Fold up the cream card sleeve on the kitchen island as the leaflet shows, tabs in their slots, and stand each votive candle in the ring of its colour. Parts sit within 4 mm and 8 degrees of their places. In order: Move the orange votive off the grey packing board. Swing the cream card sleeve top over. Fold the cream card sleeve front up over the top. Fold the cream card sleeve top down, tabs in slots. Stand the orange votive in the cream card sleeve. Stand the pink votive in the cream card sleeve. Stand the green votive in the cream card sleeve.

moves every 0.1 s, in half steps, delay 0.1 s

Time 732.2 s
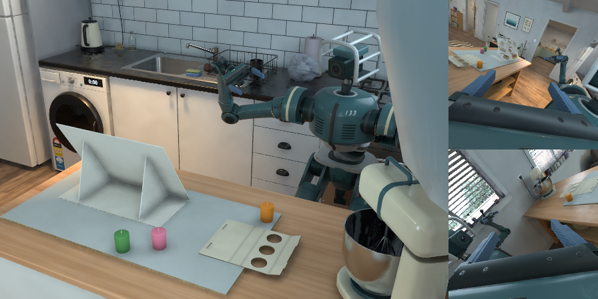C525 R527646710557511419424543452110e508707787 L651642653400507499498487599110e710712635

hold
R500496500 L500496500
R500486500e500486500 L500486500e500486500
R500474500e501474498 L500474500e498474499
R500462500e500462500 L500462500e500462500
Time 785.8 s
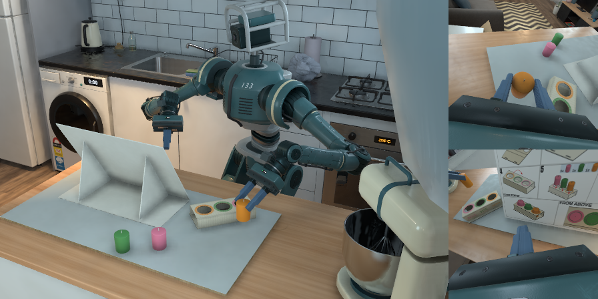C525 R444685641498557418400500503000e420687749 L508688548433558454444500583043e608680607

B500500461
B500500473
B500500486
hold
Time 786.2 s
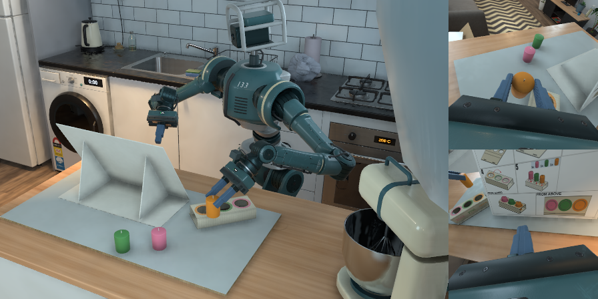C525 R437685652489557419401500514000e425687762 L489688552428558462454500589043e594681599

hold
hold
hold
hold
L496498511500506500500
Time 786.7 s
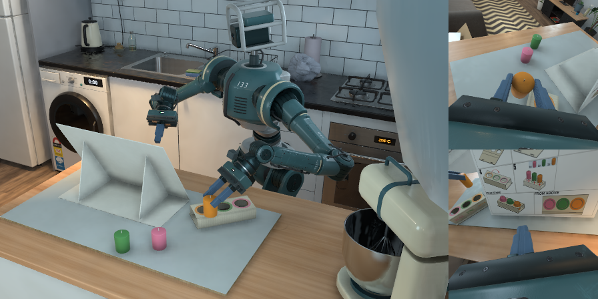C525 R436685653487557419401500515000e426687763 L487688552427558463455500589043e594681598

L490496526500512500500
L486494539500518500500
L482492549500524500500
L481490557499528502500
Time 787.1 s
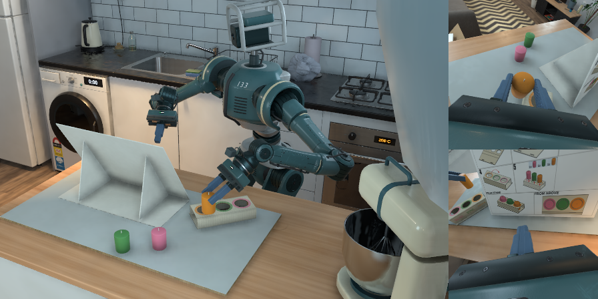C525 R436685653487557419401500516000e426687763 L485688558424558469462500593043e594681598

L480494561499530502500
L482508549500524500500
L488520534500516500500
L495526519502510501500
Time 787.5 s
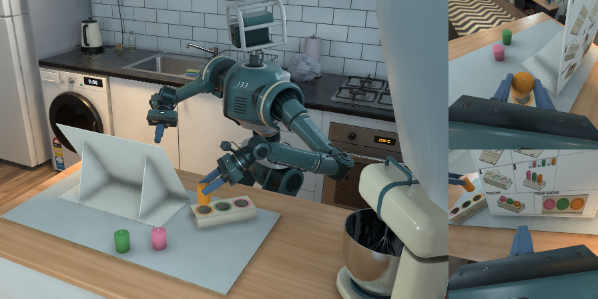C525 R436685653487557419401500516000e426687763 L481687570419557485482500598043e593680598

L500524506
L500514500500500500500
hold
hold
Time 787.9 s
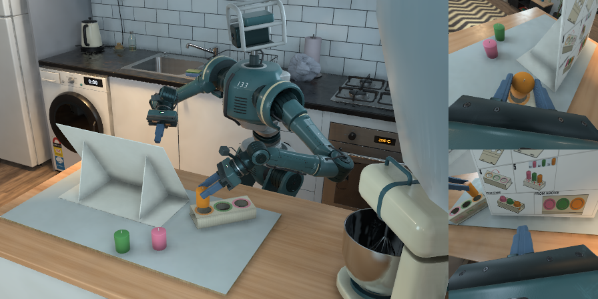C525 R436685653487557419401500516000e426687763 L480692572419557489486500599043e594683600

hold
L502502501
L504506501
L506508500
L508508501
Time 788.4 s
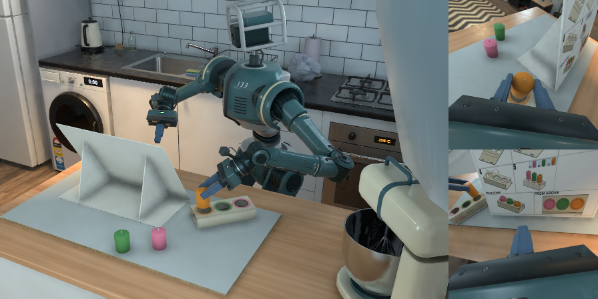C525 R436685653487557419401500516000e426687763 L481692572419557488486500599043e594683600

L506510502
L502510501
L499510502
L499510502
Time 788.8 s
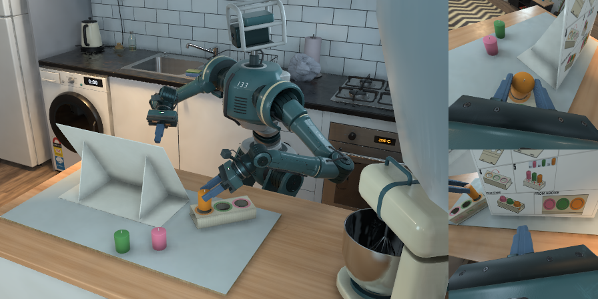C525 R436685653487557419401500516000e426687763 L482694572419557488486500599043e595685602

L499510502
L500510500
L500510500
L500512500
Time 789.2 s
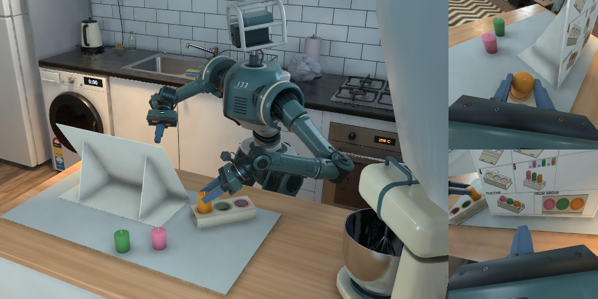C525 R436685653487557419401500516000e426687763 L482697573419557488486500599043e595686602

L500512500
L500510500
L500508500
L500510500
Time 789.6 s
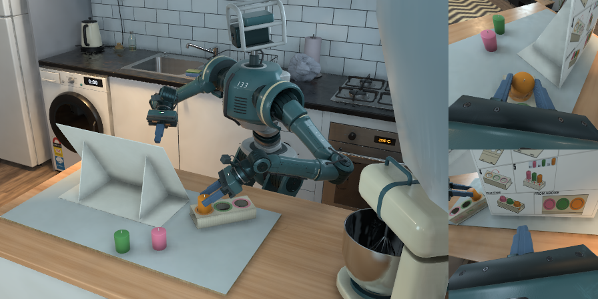C525 R436685653487557419401500516000e426687763 L482699573419557488486500599043e595687603

L500510500
L500510500
L500510500
L500510500
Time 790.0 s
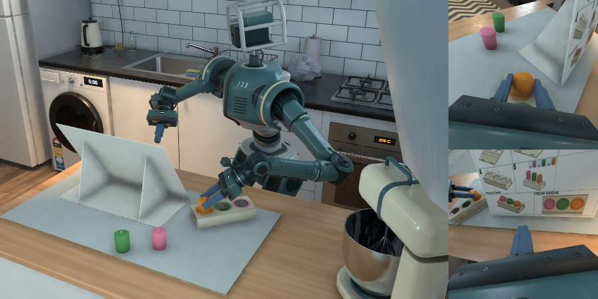C525 R436685653487557419401500516000e426687763 L482701572419557488486500599043e595687604

L500510500
L500510500
L500510500
L500510500
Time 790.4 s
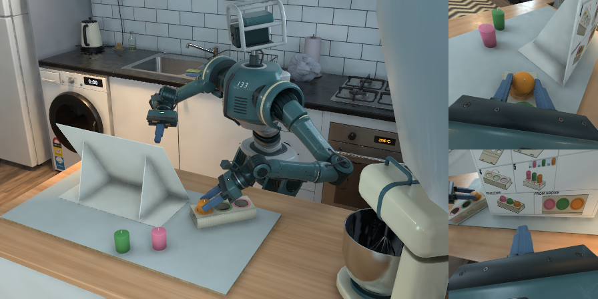C525 R436685653487557419401500516000e426687763 L482704572419557488486500599043e595688604

L500510500
L500510500
L502510501
L500500500
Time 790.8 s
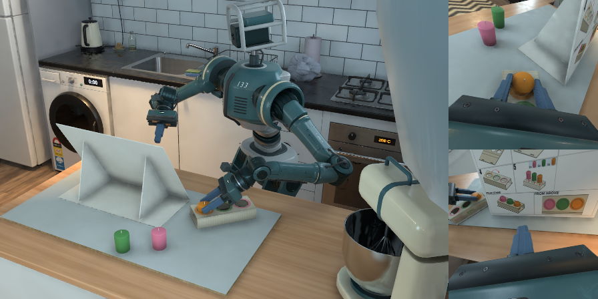C525 R436685653487557419401500516000e426687763 L481705572419557488486500599043e595689605

hold
hold
hold
hold
hold
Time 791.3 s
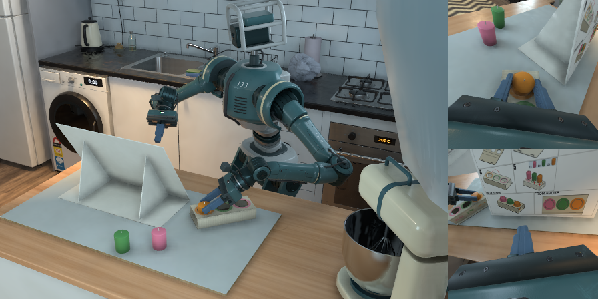C525 R436685653487557419401500516000e426687763 L481705572419557488486500599043e595689605

L500500500500500500511
hold
L502500501
hold
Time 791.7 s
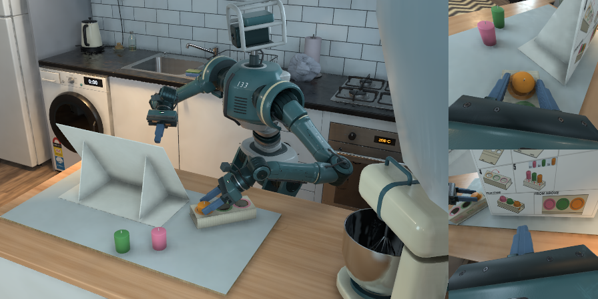C525 R436685653487557419401500516000e426687763 L482706573419557488486500599054e595689605

hold
L503488499
L506470500500500500503
L503454491500494500500
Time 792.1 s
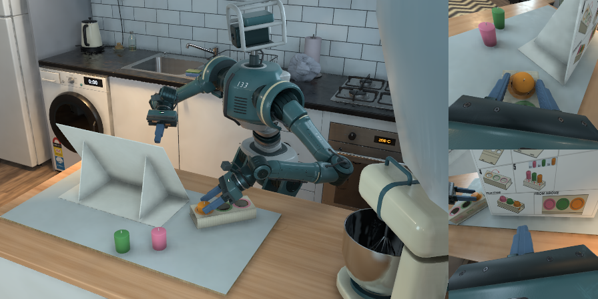C525 R436685653487557419401500516000e426687763 L482705572419557488486500599054e596689605

L493448478500486500507
L472464460500478500500
L453488442501472498512
L445502433500466500500
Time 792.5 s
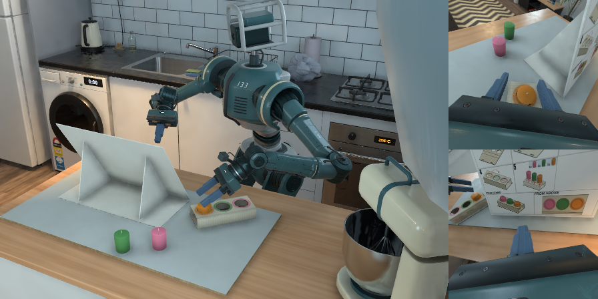C525 R436685653487557419401500516000e426687763 L478695566421557478473500596064e593684600

L446506432500464500504
L445506433500466500500
L444506437500468500500
L451506448500472500500
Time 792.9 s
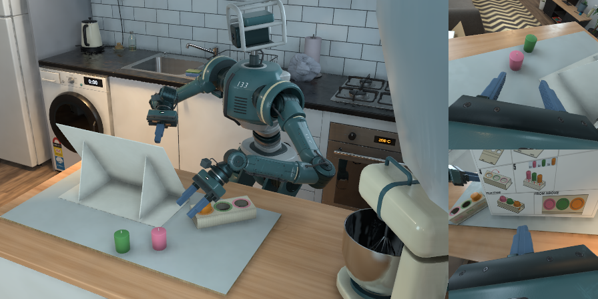C525 R436685653487557419401500516000e426687763 L466696551429558459450500587070e577685592

L463504461498478499500
L478502477497486501500
L490502492499494502503
hold
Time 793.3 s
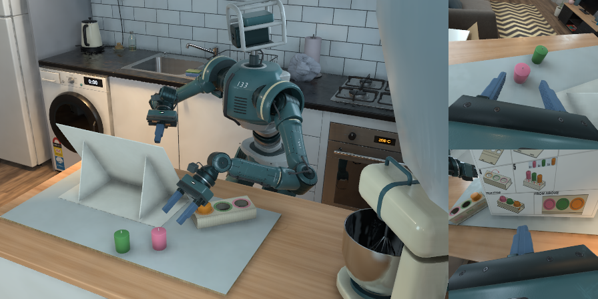C525 R436685653487557419401500516000e426687763 L459697544436557449438500579070e563690592

hold
hold
L500500500
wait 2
L494510494500500500497
L486520486500500500493
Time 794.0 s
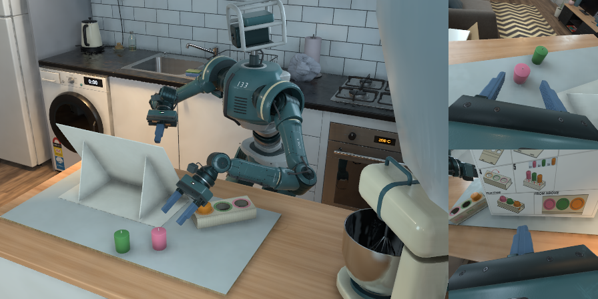C525 R436685653487557419401500516000e426687763 L459697544436557449438500579073e563691592

L477528481
L473532475500500500494
L471528475
L472520477500500500496
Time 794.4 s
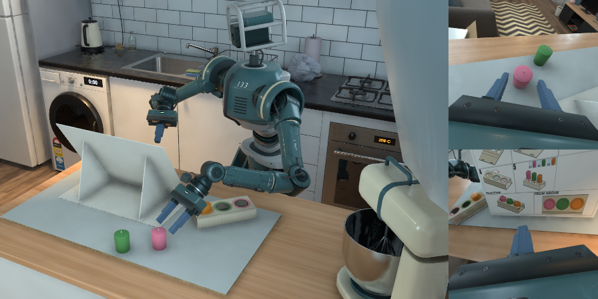C525 R436685653487557419401500516000e426687763 L454703539436558450438500579060e558693593

L478514484
L484508490
L493502495
hold
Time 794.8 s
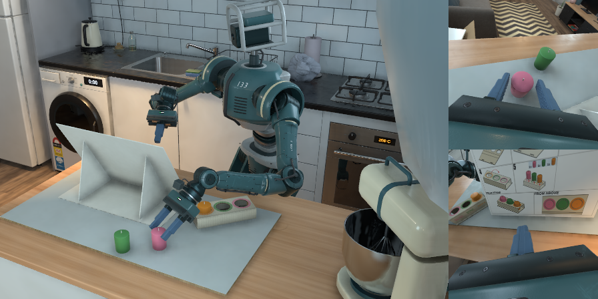C525 R436685653487557419401500516000e426687763 L450706536436558450438500579056e552693593

L500500500
hold
L500500500500500500477
hold
hold
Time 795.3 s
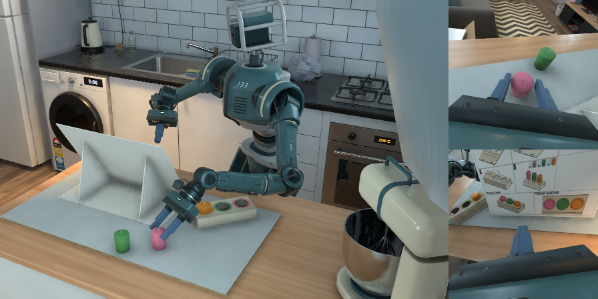C525 R436685653487557419401500516000e426687763 L450706536436558449438500579050e551693593

hold
L500498500
L500480500
L503458503500502500500
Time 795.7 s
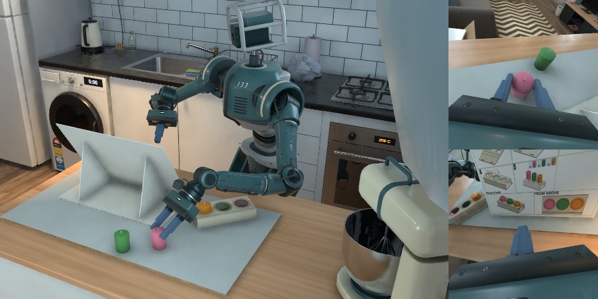C525 R436685653487557419401500516000e426687763 L450705536436558450438500579043e551693593

L520442516500506500500
L540434531500512500500
L556440546500518500500
L565444555500522500500
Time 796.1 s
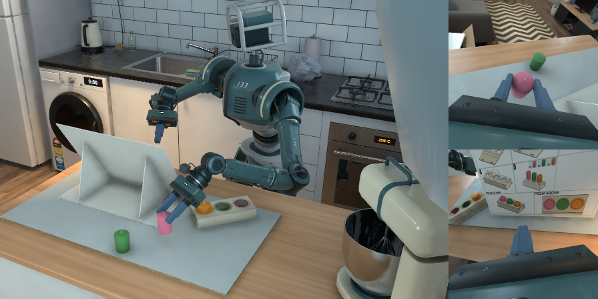C525 R436685653487557419401500515000e426687763 L456693541432557454443500582043e557689590

L572452560500526500500
L576456560500528500500e604448506
L571464556500530500500e589462517
L566472552500530500500e569490527
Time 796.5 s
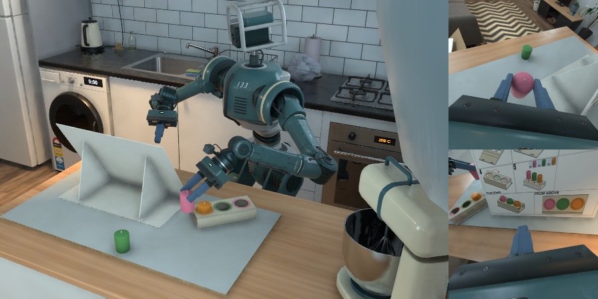C525 R436685653488557419401500515000e426687763 L470683552426557465458500591043e578679590

L569476550502532501500e550526537
L575482551503536499500e536548543
L578490554500538500500
L580502561500538500500
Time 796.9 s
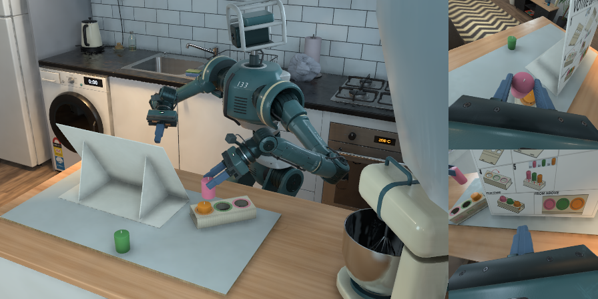C525 R436685653488557419401500515000e426687763 L487678565419557487484500599043e590683598

L579518565500536500500
L577532568501536498500
L567544562501532498500
L554550551502526501500
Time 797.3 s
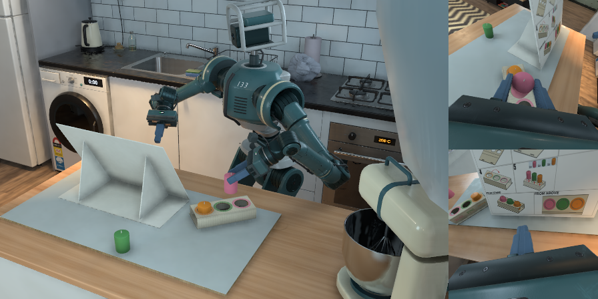C525 R436685653488557419401500515000e426687763 L504682579419557508511501599043e595695610

L533548533502518501500
L514540516
L503526503
hold
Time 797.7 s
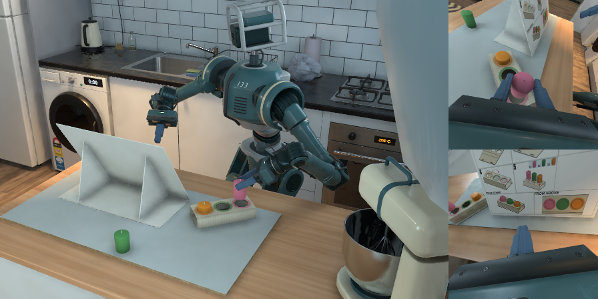C525 R436685653487557419401500516000e426687763 L510692585420557517521500598043e597702620

L500502500
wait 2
L503502499
L506504496
L508506495
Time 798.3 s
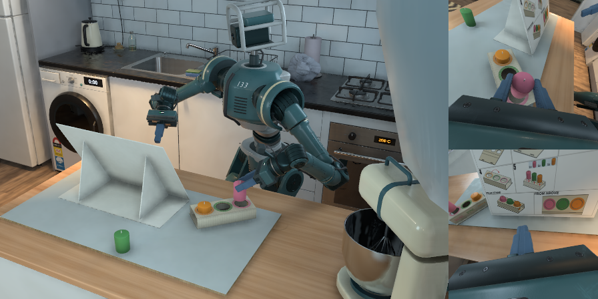C525 R436685653487557419401500516000e426687763 L510692584420557517521500598043e598703621

L510506497
L507508498
L503510497
L501510498
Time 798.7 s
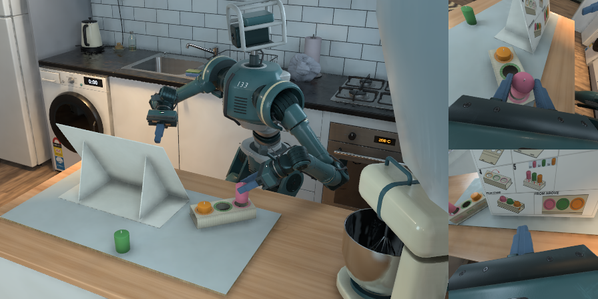C525 R436685653487557419401500516000e426687763 L512694584420557517521500598043e598703622

L500510500
L499510502
L499510502
L500510500
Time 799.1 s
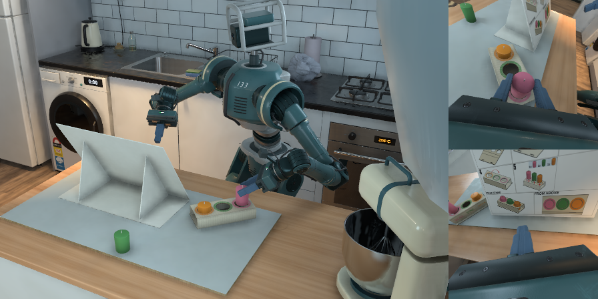C525 R436685653487557419401500516000e426687763 L512696583420557517521500598043e598704623

L500510500
L500510500
L500510500
L500510500
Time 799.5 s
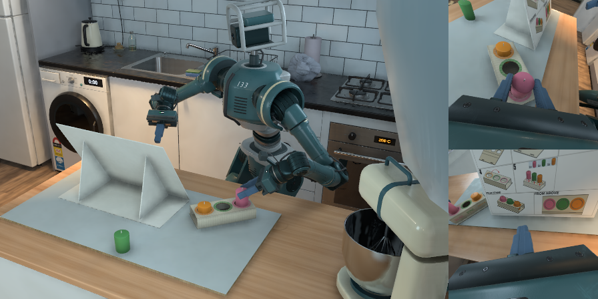C525 R436685653487557419401500516000e426687763 L512699584420557517521500598043e598705624

L500510500
L500510500
L500510500
L500510500
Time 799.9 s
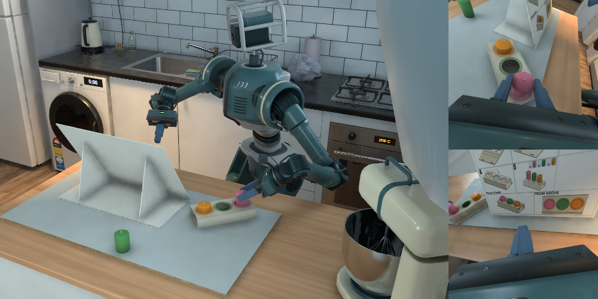C525 R436685653487557419401500516000e426687763 L512701584420557517521500598043e598705625

L500510500
L500510500
L500510500
L500510500
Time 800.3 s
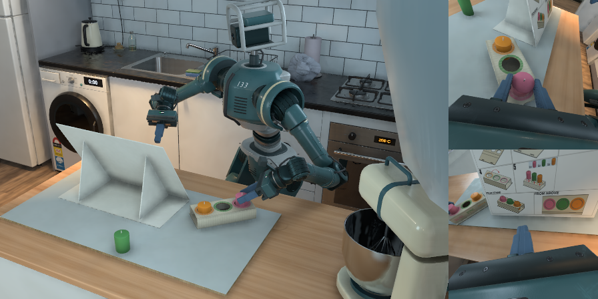C525 R436685653487557419401500516000e426687763 L512703583420557517521500598043e598706627

L500510500
L500510500
L500510500
L500510500
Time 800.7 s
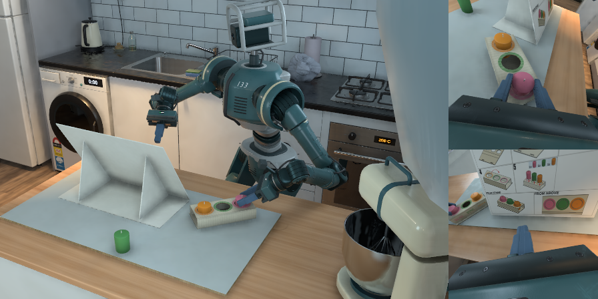C525 R436685653487557419401500516000e426687763 L512705583420557517521500598043e598707628

L500500500
hold
hold
hold
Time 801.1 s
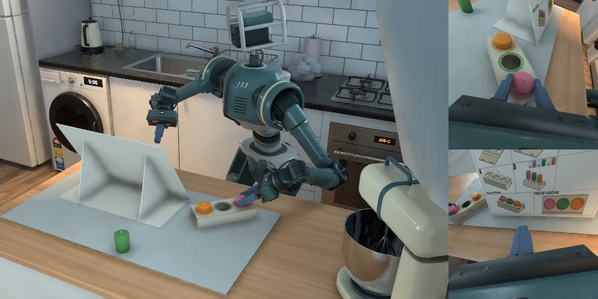C525 R436685653487557419401500516000e426687763 L512705583420557517521500598043e598707628

hold
hold
L500500500500500500511
hold
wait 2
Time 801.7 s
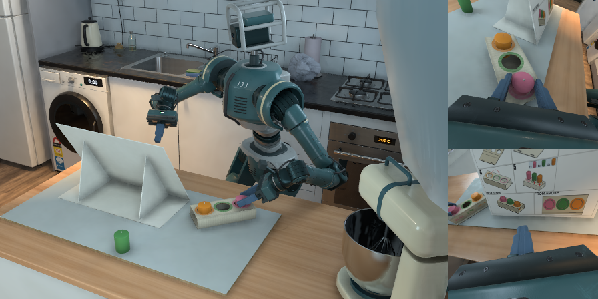C525 R436685653487557419401500516000e426687763 L512705583420557517521500598052e598706628

L503492499
L507474498
L504454495500498500500
L489436483501496498500
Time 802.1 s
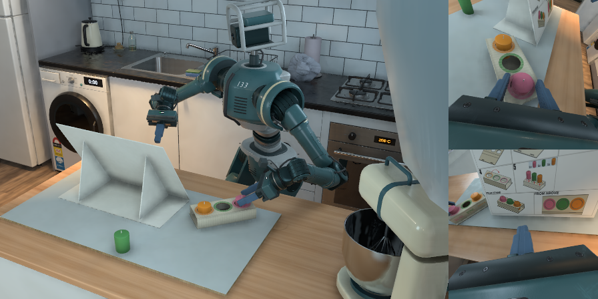C525 R436685653487557419401500516000e426687763 L512704583420557517521500598054e598706627

L464434470501492496503
L437444458502488494500
L418456451504484495500
L412466449503482497500
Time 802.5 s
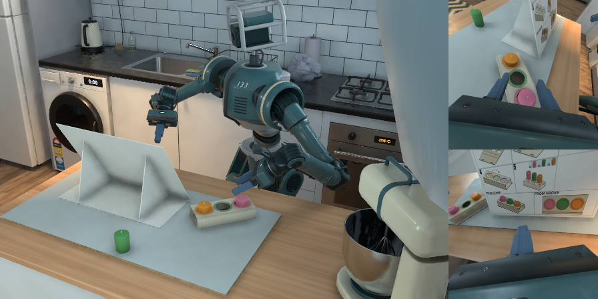C525 R436685653487557419401500516000e426687763 L505690577421559513515499599057e595698613

L411476446501482498505
L407486445500482500500
L406498443499482502500
L407508441499480504500e444466456
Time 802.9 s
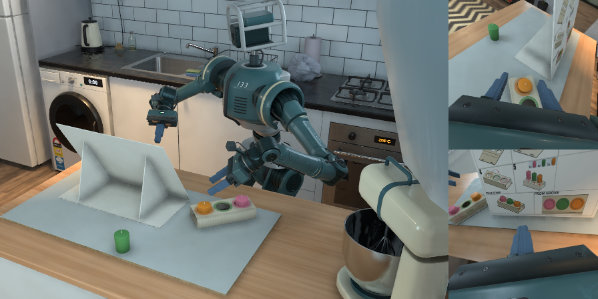C525 R436685653487557419401500516000e426687763 L485684566421561504502496600062e588684597

L409514439499478504505e424500468
L408520443499480504500e409524480
L405524444497482503500e402532488
L406528449497482503500
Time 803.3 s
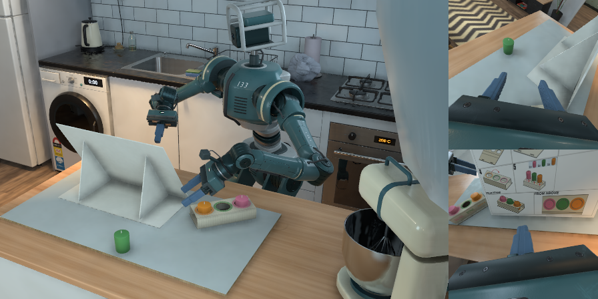C525 R436685653487557419401500516000e426687763 L465687553420560492488497599067e572681589

L407530451497482503504
L408532454495484502500
L413532458496486501500
L431528469496488501500
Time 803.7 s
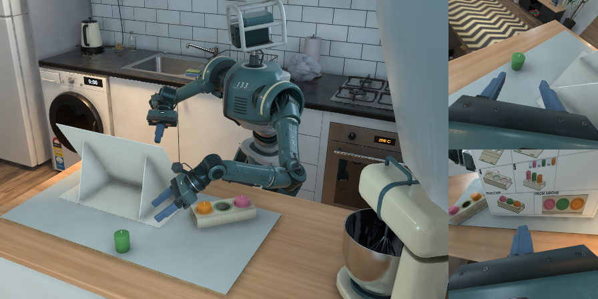C525 R436685653487557419401500516000e426687763 L445693542421558481475498597071e550685588

L452520480497492501500
L476510491
L492504499498498499500
hold
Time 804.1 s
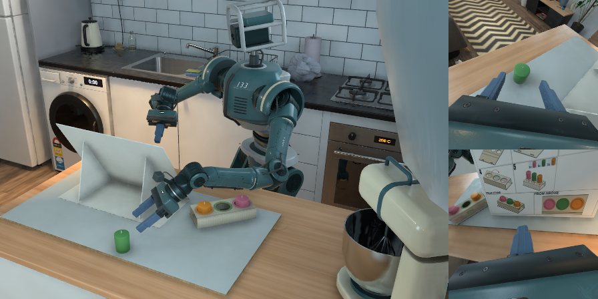C525 R436685653487557419401500516000e426687763 L435697536422558475469499595071e538685590

hold
L485516495500500500497
L470530489500500500491
L458536487
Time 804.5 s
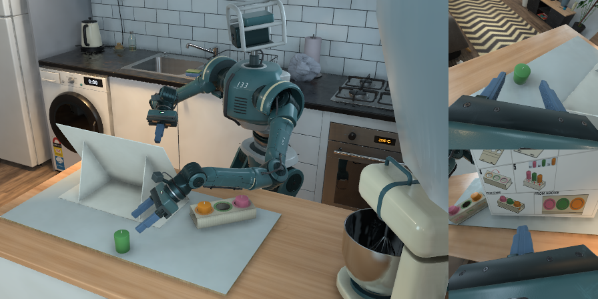C525 R436685653487557419401500516000e426687763 L434698536422558474469500595070e537685590

L457532484499500502494
L462524488
L471516492500500500500
L484508496
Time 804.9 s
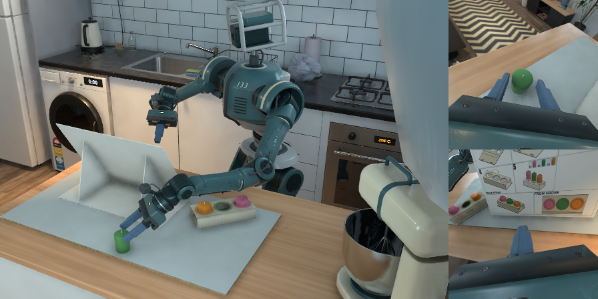C525 R436685653487557419401500516000e426687763 L425705533422557474469500595056e527684593

L496502499
hold
hold
L500500500500500500477
hold
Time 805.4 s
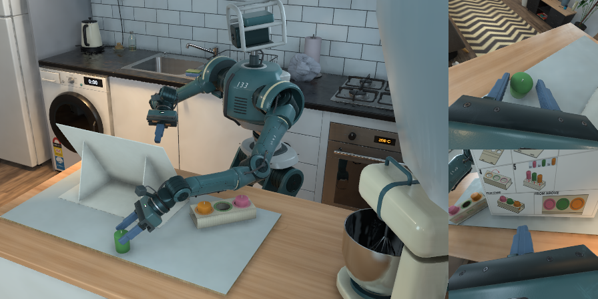C525 R436685653487557419401500516000e426687763 L423706532422557474469500595056e524683593

hold
hold
L500498500
L500480500
